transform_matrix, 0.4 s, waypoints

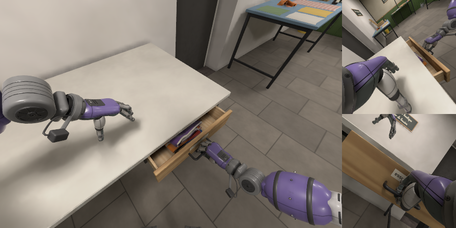R 415 -140 686, 47 40 -79, 60 51 61, 0, tips 14 40 120, 23 48 120, 5 48 121, -12 48 120. L 408 180 903, 0 0 -100, -70 72 0, 96, tips 15 11 123, 21 -104 125, 4 -104 125, -13 -105 122. Base. Head 0 52. Camera 170 -1 1279, 62 0 -79, 0 -100 0
right matrix: -0.645 0.603 0.469 0.415 0.764 0.509 0.397 -0.140 0.001 0.615 -0.789 0.686; gripper: 0.000; thumb: 0.014 0.040 0.120; index: 0.023 0.048 0.120; middle: 0.005 0.048 0.121; ring: -0.012 0.048 0.120
left matrix: -0.716 -0.698 0.002 0.408 -0.698 0.716 0.000 0.180 -0.001 -0.002 -1.000 0.903; gripper: 0.096; thumb: 0.015 0.011 0.123; index: 0.021 -0.104 0.125; middle: 0.004 -0.104 0.125; ring: -0.013 -0.105 0.122
base: 0.000 0.000 0.000
head: 0.000 0.907

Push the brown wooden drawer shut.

right matrix: -0.643 0.603 0.473 0.438 0.766 0.503 0.399 -0.121 0.003 0.619 -0.785 0.693; thumb: 0.017 0.066 0.107; index: 0.022 0.044 0.118; middle: 0.004 0.047 0.120
left matrix: -0.720 -0.694 0.002 0.408 -0.694 0.720 -0.006 0.182 0.003 -0.006 -1.000 0.903; thumb: 0.015 0.010 0.123; index: 0.021 -0.104 0.124; middle: 0.004 -0.105 0.125
base: 0.000 0.000 -0.001
head: 0.000 0.909
